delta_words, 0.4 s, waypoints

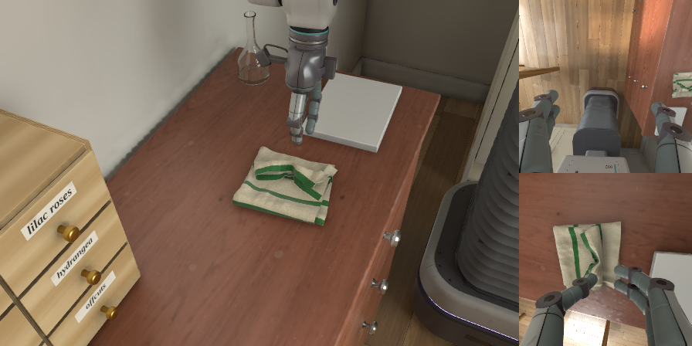R 45 549 640, -7 98 -18, 32 19 93, 23, tips 0 -20 145, 12 20 146, -12 19 147. L 399 276 345, 0 100 0, -89 0 45, 126, tips 0 75 145, 12 -74 147, -12 -74 147. Camera 634, -3 71 70, 100 4 0

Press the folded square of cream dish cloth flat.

R right 17 down 5 near 22 tipaway 10 tipright 4 close 8t500504500i500497500m500497500 L right 0 tipaway 0
